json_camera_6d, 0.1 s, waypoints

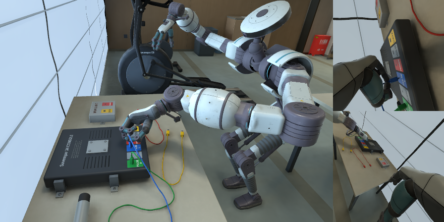R -14 -431 1506, -5 88 48, -73 30 -61, 119, tips 21 -14 152, 30 130 154, 6 130 154. L -148 117 875, -40 80 -46, 88 19 -44, 0, tips 24 -48 132, 27 -69 135, 9 -54 92. Base. Camera 635, 5 -88 -48
{"right": {"position": [-0.014, -0.431, 1.506], "rotation": [0.679, 0.381, -0.628, -0.733, 0.295, -0.613], "gripper": 0.119, "thumb": [0.021, -0.014, 0.152], "index": [0.030, 0.130, 0.154], "middle": [0.006, 0.130, 0.154]}, "left": {"position": [-0.148, 0.117, 0.875], "rotation": [0.262, 0.575, 0.775, 0.880, 0.188, -0.437], "gripper": 0.000, "thumb": [0.024, -0.048, 0.132], "index": [0.027, -0.069, 0.135], "middle": [0.009, -0.054, 0.092]}, "base": [0.000, 0.000, 0.000]}

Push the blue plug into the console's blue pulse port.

{"right": {"position": [-0.014, -0.430, 1.505], "rotation": [0.674, 0.379, -0.635, -0.738, 0.293, -0.608], "gripper": 0.119, "thumb": [0.021, -0.014, 0.152], "index": [0.030, 0.130, 0.154], "middle": [0.006, 0.130, 0.155]}, "left": {"position": [-0.148, 0.117, 0.875], "rotation": [0.262, 0.575, 0.775, 0.880, 0.188, -0.437], "gripper": 0.000, "thumb": [0.029, -0.075, 0.115], "index": [0.033, -0.043, 0.117], "middle": [0.009, -0.054, 0.088]}, "base": [0.000, 0.000, 0.001]}
